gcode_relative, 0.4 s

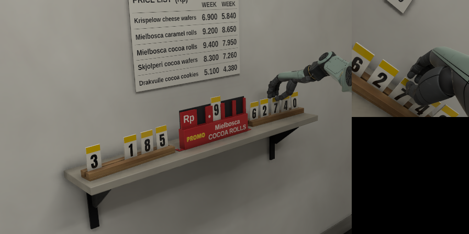R 644 -292 83, 42 1 -91, 91 1 42, 14, tips 24 67 140, 28 100 150, 5 100 150, -16 101 145. Base. Camera -389 1028 428, 77 -59 -23, -61 -79 -6

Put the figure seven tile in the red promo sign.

G91 G1 X6.2 Y-0.5 Z-2.9 A0.0 B0.0 C0.0 S14.6
